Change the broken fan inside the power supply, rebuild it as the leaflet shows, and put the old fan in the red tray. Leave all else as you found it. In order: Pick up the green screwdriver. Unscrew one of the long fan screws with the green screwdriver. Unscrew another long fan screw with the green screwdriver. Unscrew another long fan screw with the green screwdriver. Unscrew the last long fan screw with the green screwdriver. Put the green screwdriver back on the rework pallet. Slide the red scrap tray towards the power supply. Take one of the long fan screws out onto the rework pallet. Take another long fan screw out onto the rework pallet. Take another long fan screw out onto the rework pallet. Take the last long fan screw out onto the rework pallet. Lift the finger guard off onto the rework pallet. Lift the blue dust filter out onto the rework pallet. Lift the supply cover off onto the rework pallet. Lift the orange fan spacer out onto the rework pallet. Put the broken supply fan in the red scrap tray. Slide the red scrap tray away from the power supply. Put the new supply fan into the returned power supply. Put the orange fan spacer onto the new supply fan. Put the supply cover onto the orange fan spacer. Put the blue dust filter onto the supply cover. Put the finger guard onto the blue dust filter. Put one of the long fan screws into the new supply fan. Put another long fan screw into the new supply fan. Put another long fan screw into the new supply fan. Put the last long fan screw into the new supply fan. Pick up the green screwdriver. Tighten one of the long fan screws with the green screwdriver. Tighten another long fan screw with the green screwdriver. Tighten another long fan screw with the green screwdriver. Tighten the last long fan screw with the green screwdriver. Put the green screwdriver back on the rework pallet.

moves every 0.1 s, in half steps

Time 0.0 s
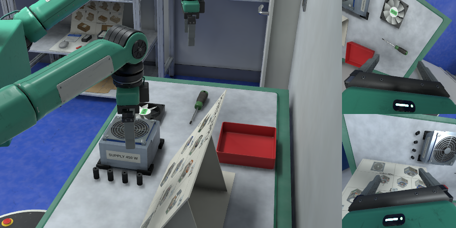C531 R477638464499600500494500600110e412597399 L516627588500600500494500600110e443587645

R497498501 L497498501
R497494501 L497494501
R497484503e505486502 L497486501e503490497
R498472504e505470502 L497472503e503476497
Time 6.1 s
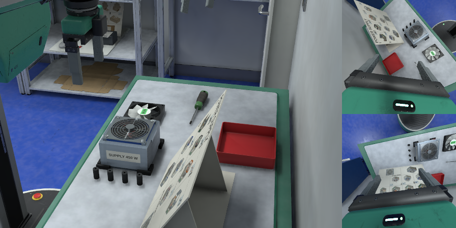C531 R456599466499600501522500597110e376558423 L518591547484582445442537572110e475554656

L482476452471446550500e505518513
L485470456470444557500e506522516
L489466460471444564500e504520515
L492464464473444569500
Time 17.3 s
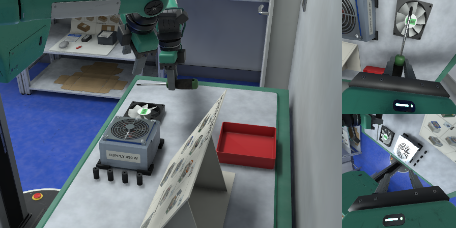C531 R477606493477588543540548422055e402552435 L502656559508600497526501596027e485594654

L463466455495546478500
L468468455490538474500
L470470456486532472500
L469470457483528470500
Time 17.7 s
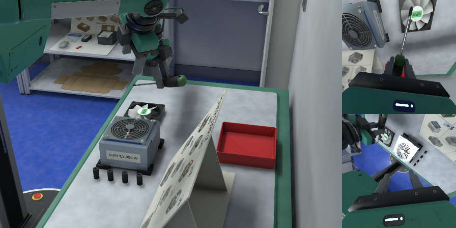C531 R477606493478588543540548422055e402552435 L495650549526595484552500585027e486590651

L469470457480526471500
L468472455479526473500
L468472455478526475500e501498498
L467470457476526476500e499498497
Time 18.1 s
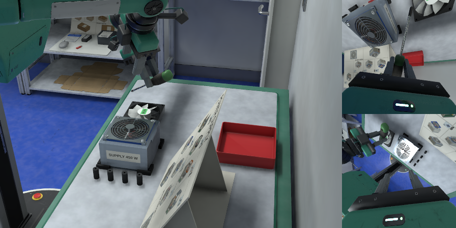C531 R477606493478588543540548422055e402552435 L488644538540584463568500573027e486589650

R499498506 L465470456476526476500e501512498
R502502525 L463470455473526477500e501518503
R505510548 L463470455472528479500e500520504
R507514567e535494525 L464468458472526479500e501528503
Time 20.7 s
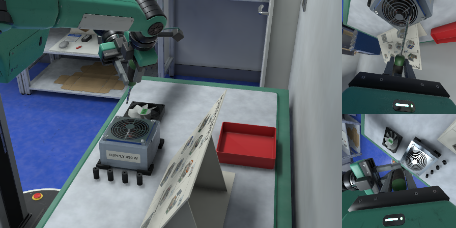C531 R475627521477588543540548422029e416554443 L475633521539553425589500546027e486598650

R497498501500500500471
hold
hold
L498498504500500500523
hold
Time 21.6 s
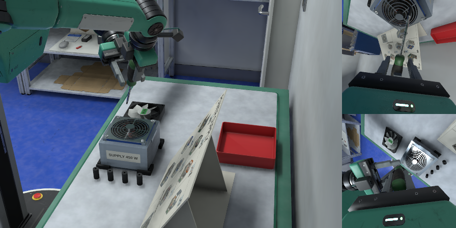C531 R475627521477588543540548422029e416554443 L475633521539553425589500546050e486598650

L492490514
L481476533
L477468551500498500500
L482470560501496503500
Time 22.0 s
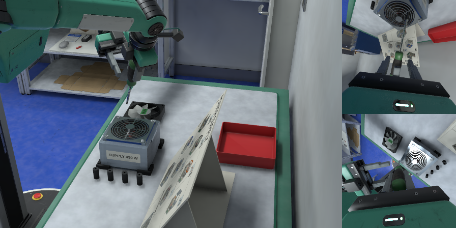C531 R475627521477587543540548422029e416554443 L472629527540553425589500546050e485596655

R496498505498510499500 L499484570504488506500e486480560
R494498508495524498500 L527506582508476510500e483486562
R492498512491540496500 L545524590510468511500e480496568
R491498516486556496500e476472496 L553532596511466514500e477500566
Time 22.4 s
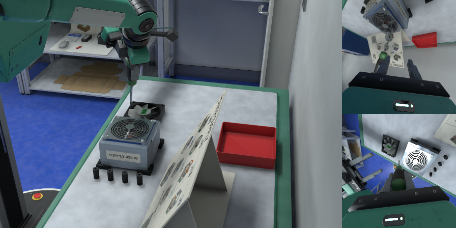C531 R474628522489590542521543412029e413549443 L479631547548561437578503562050e481593669

R486500516486562498500e476486494 L557536598513464515500e474502563
R487498514486564498500e483478503 L558534596513462515500e474500557
R487498514485564500500e490470513 L558536596513462515500e473502554
R485498513486564502500e497470521 L556536595513464515500e473502549
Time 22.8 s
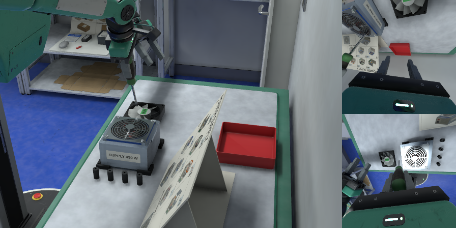C531 R472628526508595531477532408029e408544444 L492639569555572458557504582050e475593682

R483498512487566505500e503468528 L554534595513464515500e476502544
R483498514488566508500e510470531 L552532594513464515500e476502539
R481500513487566509500e515468540 L544528583511468514500e479502532
R482500511489566510500e519474540 L535522564508476510500
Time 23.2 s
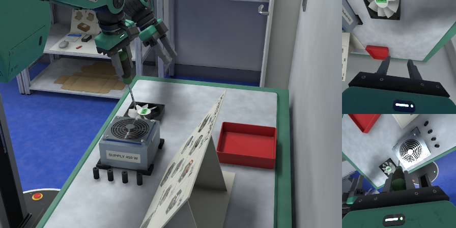C531 R469628528514598516433521429029e409537451 L503646588555581478535502594050e470593692

R479498512491564511500e518472543 L519512540506486505500
R477500512492566512500 L508504517504492502500
R477498512492566514500
R476498513493564515500
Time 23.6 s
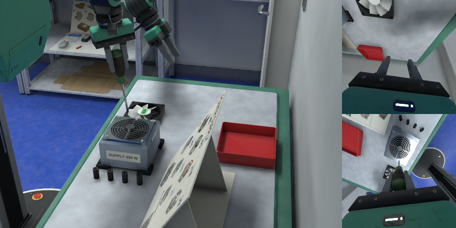C531 R465628531510599504408511463029e412529462 L505647591555582483530500595050e468593694

R478498514496562514500
R478500514499558513500
R482504510500544511500
R489514504501524507500
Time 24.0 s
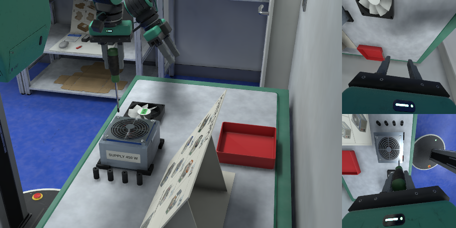C531 R461629534501600499400501506029e413524471 L505647591555582483530500595050e469593693

R493518501501510503500
hold
hold
hold
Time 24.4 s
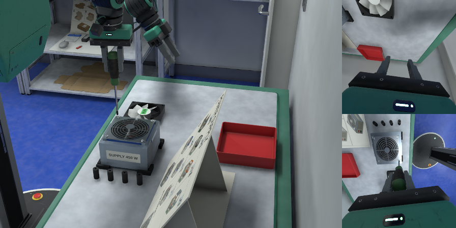C531 R460631534500600500400500509029e415524472 L505647591555582483530500595050e468593693

hold
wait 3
R499498497 L497498497
hold
L497498497
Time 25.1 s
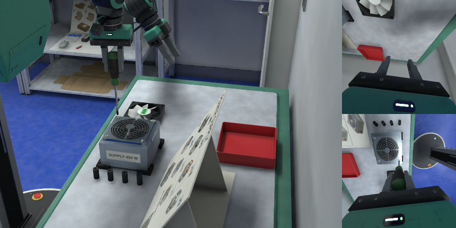C531 R460631534500600500400500509029e415524472 L505647591555582483530500595050e469593693

R496498498
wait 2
R498500499
R500504500
R502508501
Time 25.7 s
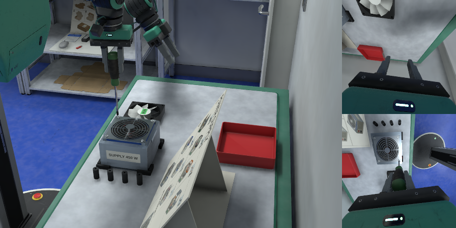C531 R460632534500600500400500509029e415524472 L505647591555582483530500595050e469593693

R502510501
R500510500
R496510498
R496498498
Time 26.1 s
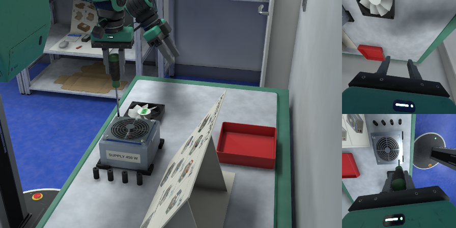C531 R461633534500600499400500509029e416525472 L505647591555582483530500595050e469593693

hold
hold
hold
hold
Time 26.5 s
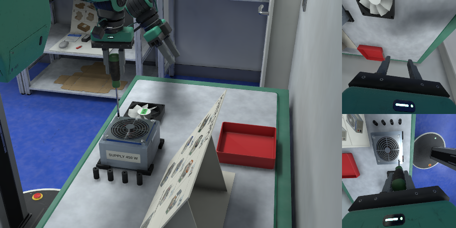C531 R461633534500600500400500509029e416525472 L505647591555582483530500595050e469593693

hold
R496502498
R496506498500494500500
R496508498500456500500
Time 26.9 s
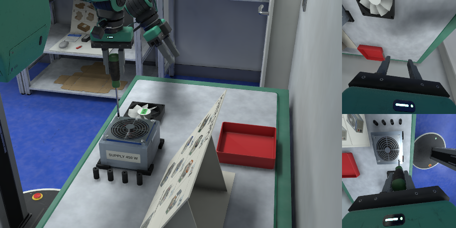C531 R461633534500600500400500508029e416525472 L505647591555582483530500595050e469593693

R496508498500414500500
R495508496500396500500
R495508496502392501500
R495508496500390500500
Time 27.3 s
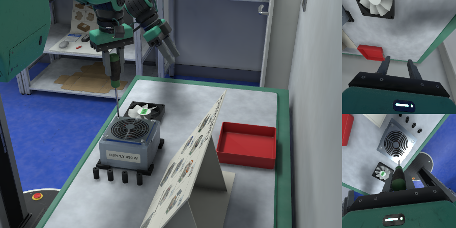C531 R461633534500600500421500439029e419534464 L505647591555582483530500595050e469593693

R495508498500392500500e516542470
R495508498500392500500e514540473
R495506496500392500500e512542473
R497506497499392502500
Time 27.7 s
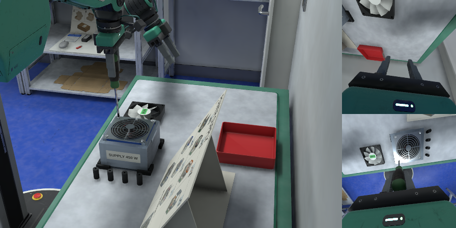C531 R460633534501600500480500402029e421541458 L505647591555582483530500595050e469593693

R497504497499392502500
R495504496500392500500e511538481
R496504494500392500500
R498504495498392499500
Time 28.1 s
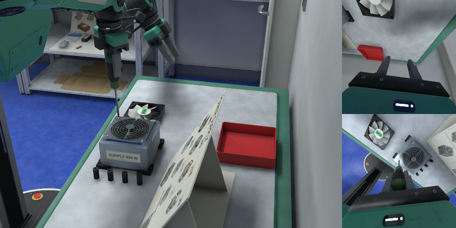C531 R460633533501600501567500425029e423549453 L505647591555582483530500595050e469593693

R500504496497392501500e512534488
R500504496497392501500
R499504497498392499500e510530492
R499504497498392499500
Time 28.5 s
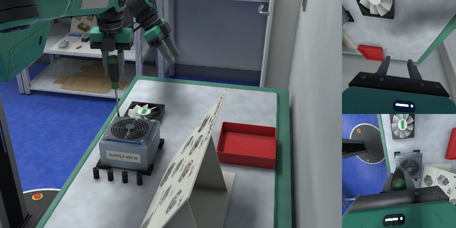C531 R461633533500600501600500497029e425556450 L505647591555582483530500595050e469593693

R499504497498392499500e510528493
R501504498498392499500
R501504498498392499500e509526495
R501504498498392499500
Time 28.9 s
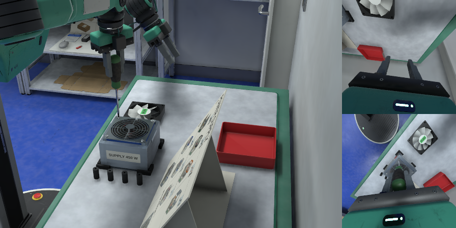C531 R461633533500600500570500571029e426561449 L505647591555582483530500595050e469593693

R501504498498392499500
R500504500499394497500e506520496
R500504500499400497500
R500504500499438497500
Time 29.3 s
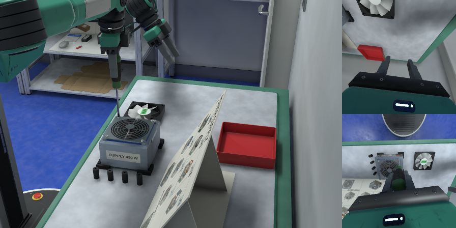C531 R461633533500600501498499600029e428566448 L505647591555582483530500595050e469593693

R500504500498478499500
hold
hold
R499496497
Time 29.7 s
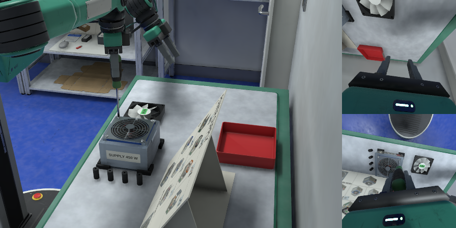C531 R461633534499600500488500599029e428566448 L505647591555582483530500595050e469593693

R499490497501508498500
R497490497501546498500
R496494498501586498500e494478504
R496496498500604500500
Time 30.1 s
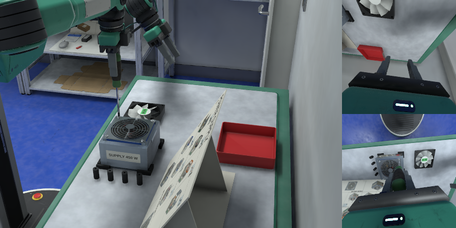C531 R461632533500600500523500597029e427564448 L505647591555582483530500595050e469593693

R496498498500606500500
R496498498502606501500e493478506
R496498498502606501500
R496498498501606498500
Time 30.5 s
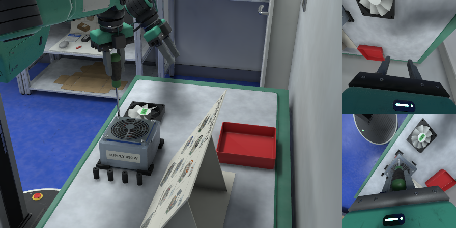C531 R461632533500600500586500551029e425559449 L505647591555582483530500595050e469594693

R494498499501608498500e494474508
R494498499502608501500
R495498502502608501500e494472513
R496498500500606500500
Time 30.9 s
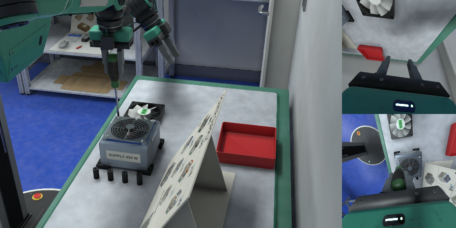C531 R460632533500600500596500471029e424553451 L505647591555582483530500595050e469593693

R496498500500608500500
R497498503501606498500e493470515
R497498501501606498500
R497498501502606501500e493466521
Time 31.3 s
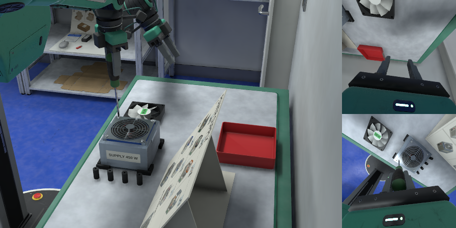C531 R460632533501600500553500415029e422546454 L505647591555582483530500595050e469593693

R497498503502606501500
R497496503500608500500
R497498501500608500500e492464527
R499498502500606500500
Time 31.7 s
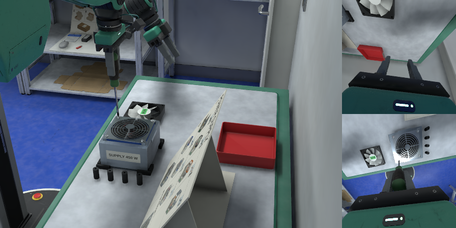C531 R460632534500600500465500406029e420538460 L505647591555582483530500595050e469593693

R497498501500606500500
R498498499500606500500e489462534
R500498500501606498500
R500498500501608498500
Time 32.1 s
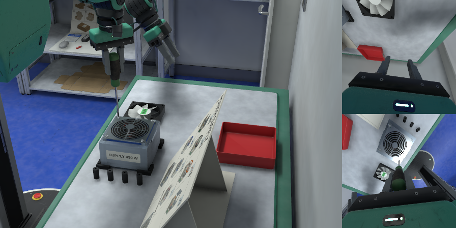C531 R461632534500600500412500453029e417529467 L505647591555582483530500595050e469593693

R498500499502600501500
R498504499502562501500
R499508497500512500500
R497506497500458500500
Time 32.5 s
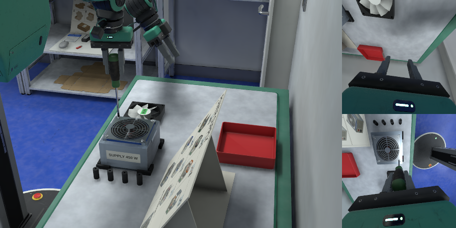C531 R461633534500600500400500507029e416524473 L505647591555582483530500595050e469593693

R496504498500414500500
R497504497500394500500e520544461
R497504497500390500500
R495504496500392500500
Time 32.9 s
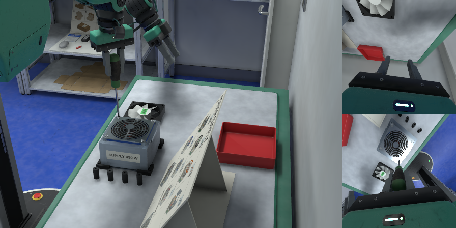C531 R461633534500600500420500440029e419532465 L505647591555582483530500595050e469593693

R497504497498390499500
R497504497498392499500e515542472
R497504497500390500500
R497504497500390500500
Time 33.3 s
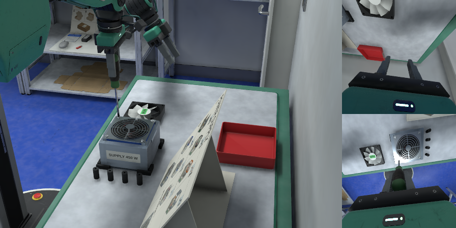C531 R460633534500600500490500400029e421541458 L505647591555582483530500595050e469594693

R497504497500392500500e512538479
R497504497500390500500
R497504497498390499500
R497504497498390499500e512536483
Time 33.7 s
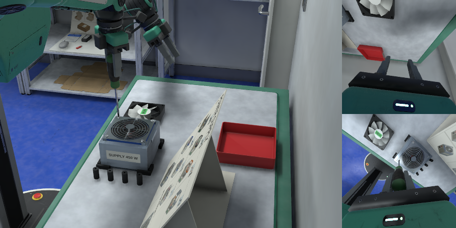C531 R460633534500600500566500424029e423549454 L505647591555582483530500595050e469594693

R497504497500390500500
R499504497500390500500e510532487
R499504497500390500500
R498504499498390499500
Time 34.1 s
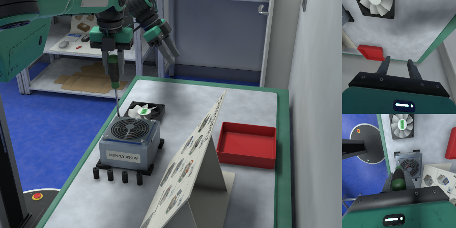C531 R461633533500600500599500486029e425555451 L505647591555582483530500595050e469593693

R498504499498390499500e509530491
R499504497500392500500
R499504497500390500500
R499504497498390499500e508528493
